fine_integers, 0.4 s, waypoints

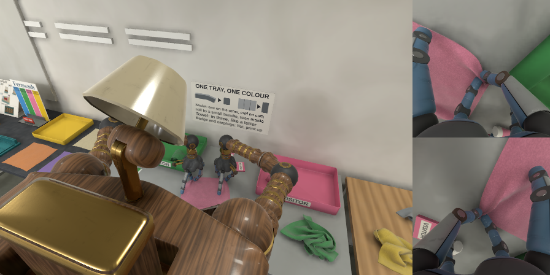R 769 -16 821, 1 -1 -100, -4 100 -1, 1, tips 0 -10 180, 126 0 172, 1 11 180, -130 0 171. L 703 166 821, 0 0 -100, 12 99 0, 2, tips 0 10 180, 128 0 170, 0 -11 180, -129 0 170. Base. Camera -243 -282 1908, 75 29 -60, 35 -94 -1
76945,-1566,82147,-693,31351,-83,146,0,-1035,17993,12561,-11,17231,81,1071,17955,-12953,-16,17073,70306,16616,82147,-1828,-31329,-19,176,0,1028,18032,12821,20,17034,-48,-1107,17989,-12859,8,16999,0,0,0

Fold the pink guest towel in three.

76717,-1531,83271,-696,31375,-98,0,0,780,16914,11628,-11,17714,-32,-1407,16388,-12734,-17,17181,70211,16557,83270,-1832,-31318,-76,0,0,-841,16931,11694,20,17588,-46,1319,16393,-11675,9,17713,1,-1,-1
